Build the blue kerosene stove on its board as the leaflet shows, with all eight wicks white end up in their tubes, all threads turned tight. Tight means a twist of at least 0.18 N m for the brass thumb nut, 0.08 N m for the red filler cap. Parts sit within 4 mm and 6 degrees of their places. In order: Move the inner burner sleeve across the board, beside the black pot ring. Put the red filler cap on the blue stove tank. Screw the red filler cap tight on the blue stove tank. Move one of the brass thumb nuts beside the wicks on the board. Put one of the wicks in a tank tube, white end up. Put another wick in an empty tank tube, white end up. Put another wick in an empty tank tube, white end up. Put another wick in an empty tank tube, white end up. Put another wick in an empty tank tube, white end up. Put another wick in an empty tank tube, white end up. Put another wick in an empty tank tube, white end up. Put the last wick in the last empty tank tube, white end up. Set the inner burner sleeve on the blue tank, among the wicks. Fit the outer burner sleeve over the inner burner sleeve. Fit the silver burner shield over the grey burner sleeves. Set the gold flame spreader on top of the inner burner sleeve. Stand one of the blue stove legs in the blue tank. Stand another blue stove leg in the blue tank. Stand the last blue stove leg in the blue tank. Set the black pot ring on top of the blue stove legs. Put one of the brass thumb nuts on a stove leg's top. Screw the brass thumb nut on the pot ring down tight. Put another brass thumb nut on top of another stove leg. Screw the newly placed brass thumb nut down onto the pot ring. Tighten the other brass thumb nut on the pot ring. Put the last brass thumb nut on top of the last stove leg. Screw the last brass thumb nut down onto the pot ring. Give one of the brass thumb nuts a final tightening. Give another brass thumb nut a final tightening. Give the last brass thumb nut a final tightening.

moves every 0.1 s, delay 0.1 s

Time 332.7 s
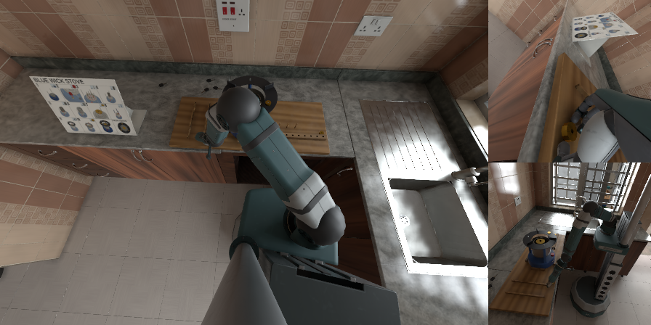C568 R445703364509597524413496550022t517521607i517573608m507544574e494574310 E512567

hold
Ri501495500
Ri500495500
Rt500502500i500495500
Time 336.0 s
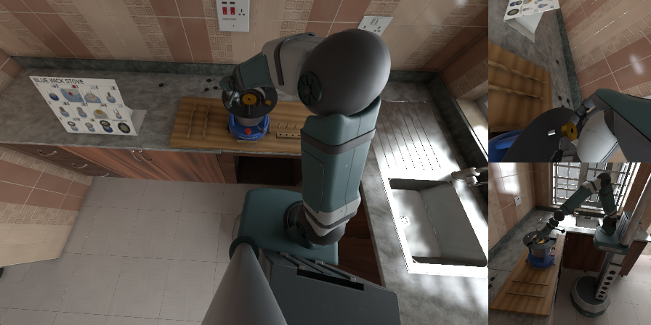C568 R484642387516597520432496574011t517528607i518564608m507544567e527539292 E512567

R498502492500499500500
R498503491
R498503492500499500500
R499504495
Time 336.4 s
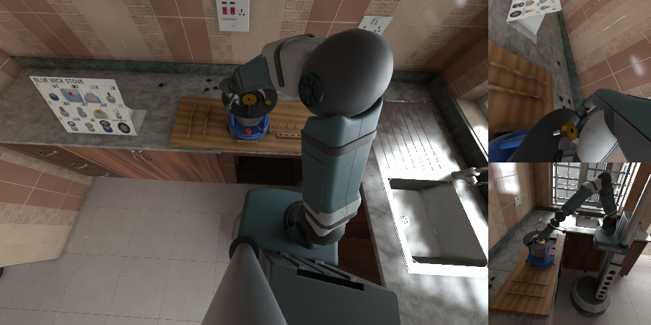C568 R484642384516597521432496573011t517528607i518564608m507544567e527538292 E512567

R499505498
R500506499
R500505500
hold
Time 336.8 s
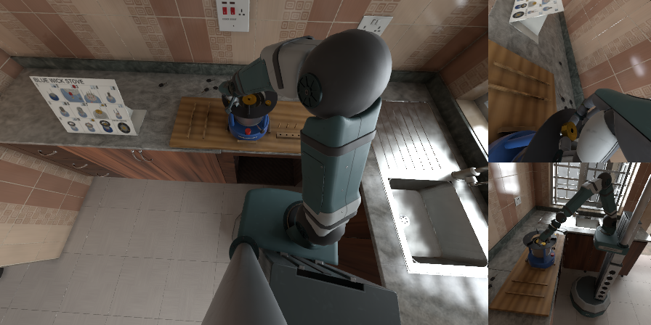C568 R483644383516597521431496573011t517528607i518564608m507544567e527539292 E512567

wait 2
Rt500500499i500498499
Rt500499500i500499500
Rt500498500i500502500
Rt499496500i499504500
Ri499504500
Ri500504500
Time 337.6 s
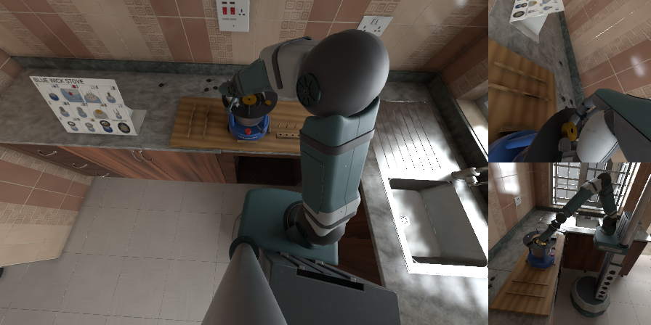C568 R483645383516597521431496573014t517525607i517566608m507544567e527539292 E512567

Rt501500500m500500503
Rt501501500m500500505
R503500502499502500500m500500505
R508500506498505502500m500500504
